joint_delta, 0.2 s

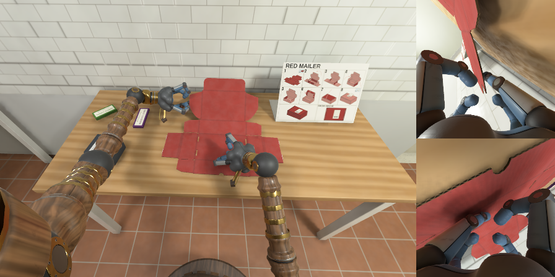R joints 41 1 -60 122 13 -77 -14, 646 8 13, 60 42 -68, 55 40 73, 11, tips 0 4 176, 35 0 132, 0 34 132, -34 0 132. L joints 38 49 -45 52 106 -73 -84, 895 235 94, 35 -90 -26, -9 25 -96, 16, tips 0 1 179, 34 0 132, 0 -34 132, -34 0 133. Torso joints 266. Base. Camera 112 16 727, 64 11 -76, 17 -99 0

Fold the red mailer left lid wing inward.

R499502500496500498501516t500483508i500500500m500500500r500500500 L495505518482541432470498t500498499i500500500m500500500r500500500 B500500500
